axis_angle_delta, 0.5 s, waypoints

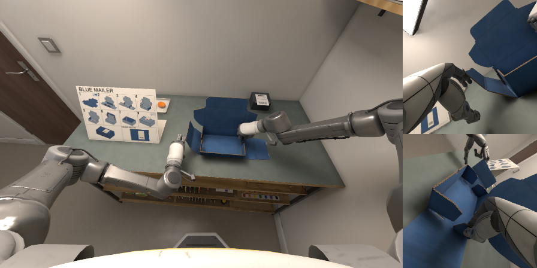R 640 -228 47, 31 -4 -95, 15 99 1, 0, tips 17 43 134, 18 55 136, 7 48 68, -11 47 60. L 564 96 65, 66 -3 -75, -75 2 -66, 72, tips 11 -7 134, 25 -95 135, 7 -95 135, -11 -43 71. Base. Head 0 50. Camera 131 1 701, 64 0 -77, 0 -100 0

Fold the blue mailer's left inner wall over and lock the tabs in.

right position: 0.2 -0.1 -0.4; rotation: -0.07 0.92 -0.38 0.3; thumb: 0.4 3.6 -1.9; index: 0.7 -3.4 -1.9; middle: 0.0 0.0 0.0; ring: 0.0 -0.1 0.0
left position: -0.6 -6.6 2.0; rotation: 0.03 0.05 1.00 13.5; gripper: 7.1; thumb: 0.0 0.0 0.0; index: 0.0 0.1 0.0; middle: 0.0 -0.1 0.0; ring: 0.0 0.0 -0.1
base: 0.0 0.0 0.0
